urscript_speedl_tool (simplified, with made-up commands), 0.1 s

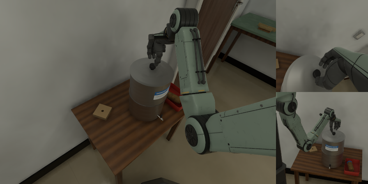R 108 411 586, 0 100 0, -25 0 97, 42, tips 20 26 148, 31 86 150, 8 87 149, -13 50 72. Base. Camera 1434, 5 74 67, 100 -7 0

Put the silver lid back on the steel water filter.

speedl(in_tool([0.005, -0.170, -0.136, 0.00, 0.00, 0.00]), a=5)
rq_move(127)
set_thumb([0.000, -0.022, -0.005])
set_index([-0.006, 0.035, -0.006])
set_middle([-0.003, 0.036, -0.006])
set_ring([0.000, 0.009, 0.010])
set_base([0.000, 0.000, 0.00])
